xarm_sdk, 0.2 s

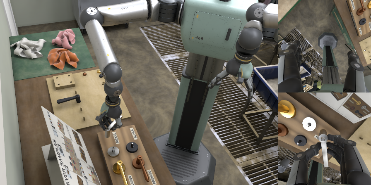R 502 -339 140, 3 -4 -100, -24 -97 3, 9, tips 0 -16 144, 23 15 146, 0 11 146, -23 12 146. L 394 116 428, 0 0 -100, 0 -100 0, 126, tips 0 76 145, 23 -74 147, 0 -74 147, -23 -74 147. Base. Camera 1307 -10 1160, -71 -18 -68, -31 95 6
right.set_servo_cartesian([502.0, -338.9, 139.9, 178.0, -2.5, -13.7])
right.set_gripper_position(63)
right.move_thumb(0.0, -15.7, 144.3)
right.move_index(23.0, 14.7, 146.1)
right.move_middle(0.0, 11.4, 145.8)
right.move_ring(-23.0, 11.6, 146.2)
left.set_servo_cartesian([394.5, 115.8, 427.9, -179.9, 0.1, 0.0])
left.set_gripper_position(850)
left.move_thumb(0.0, 75.7, 144.9)
left.move_index(23.0, -74.1, 146.5)
left.move_middle(0.0, -74.1, 146.5)
left.move_ring(-23.0, -74.1, 146.5)
base.move(0.0, 0.0, 0.0)

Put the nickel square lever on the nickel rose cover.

right.set_servo_cartesian([517.1, -330.2, 143.8, 177.3, -1.7, 7.4])
right.set_gripper_position(0)
right.move_thumb(0.0, 4.9, 134.7)
right.move_index(23.0, 2.3, 141.5)
right.move_middle(0.0, 0.0, 141.1)
right.move_ring(-23.0, -1.0, 140.6)
left.set_servo_cartesian([394.4, 116.0, 427.8, -180.0, 0.2, 0.0])
base.move(-0.1, 0.0, 0.0)
